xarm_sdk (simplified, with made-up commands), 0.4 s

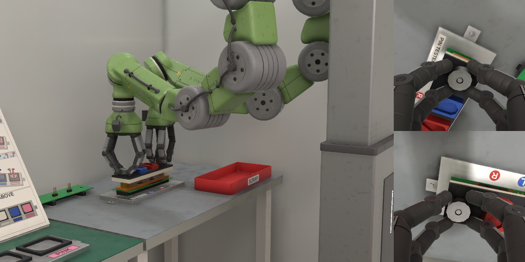R 484 -79 82, 0 0 -100, -23 97 0, 16, tips 19 -16 147, 18 16 146, -18 16 147, -18 -16 146. L 485 80 82, 0 0 -100, 92 40 0, 16, tips 19 16 147, 18 -16 147, -18 -16 147, -18 16 146. Base. Camera -468 1256 407, 52 -84 -15, -85 -53 0
right.set_servo_cartesian([484.2, -78.6, 82.3, 179.9, 0.2, -166.6])
right.set_gripper_position(105)
right.move_thumb(18.8, -15.9, 146.8)
right.move_index(18.4, 15.7, 146.5)
right.move_middle(-18.4, 16.1, 146.5)
right.move_ring(-18.4, -16.2, 146.4)
left.set_servo_cartesian([485.0, 79.6, 82.0, 179.9, -0.1, 113.5])
left.set_gripper_position(110)
left.move_thumb(18.8, 16.0, 147.0)
left.move_index(18.4, -16.3, 146.7)
left.move_middle(-18.4, -16.2, 146.9)
left.move_ring(-18.4, 16.2, 146.4)
base.move(0.0, 0.0, 0.0)

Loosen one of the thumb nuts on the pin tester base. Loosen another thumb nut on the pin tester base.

right.set_servo_cartesian([484.5, -79.1, 83.1, 180.0, 0.1, -222.7])
right.move_thumb(18.7, -16.0, 146.8)
right.move_index(18.4, 16.1, 146.6)
right.move_middle(-18.4, 16.5, 146.5)
right.move_ring(-18.4, -15.8, 147.1)
left.set_servo_cartesian([484.8, 80.1, 82.0, 180.0, 0.1, 57.3])
left.set_gripper_position(113)
left.move_thumb(18.8, 15.9, 146.9)
left.move_index(18.4, -16.6, 146.8)
left.move_middle(-18.4, -16.0, 147.0)
left.move_ring(-18.4, 16.1, 146.5)
base.move(0.1, 0.0, 0.0)
